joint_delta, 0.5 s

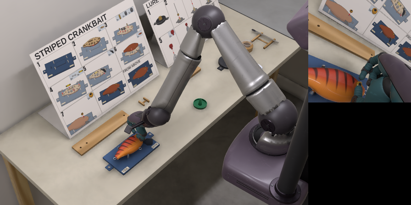R joints 6 54 31 114 63 -45 -44, 518 110 44, 0 0 -100, 95 -32 0, 4, tips 18 32 106, 18 61 107, 7 42 69, -10 41 61, -22 40 56. Torso joints 786. Base. Camera -216 1012 1408, 41 -57 -71, -80 -59 1

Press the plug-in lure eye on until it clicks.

R511448519514557512453507t500497500i499505501m500501504r500500505l500500504 T501 B500500500
